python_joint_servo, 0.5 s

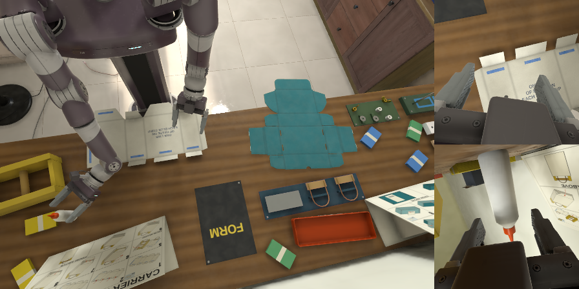R joints -12 92 48 4 70 -72 147, 614 -275 92, 63 -78 -6, 78 63 1, 72. L joints 17 30 37 120 -37 -41 -8, 405 203 168, 52 -25 -82, -43 -90 1, 94. Torso joints 835. Base. Camera 728 187 907, -30 14 -94, 20 98 8
right.servo_j([-0.209, 1.610, 0.833, 0.076, 1.214, -1.250, 2.573])
right.gripper.move(0.072)
left.servo_j([0.303, 0.526, 0.652, 2.101, -0.645, -0.722, -0.131])
left.gripper.move(0.094)
torso.move(0.835)
base.move(0.000, 0.000, 0.000)

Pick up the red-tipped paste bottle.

right.servo_j([-0.138, 1.720, 0.560, 0.268, 1.137, -1.217, 2.624])
left.servo_j([0.305, 0.540, 0.612, 2.131, -0.646, -0.724, -0.132])
torso.move(0.832)
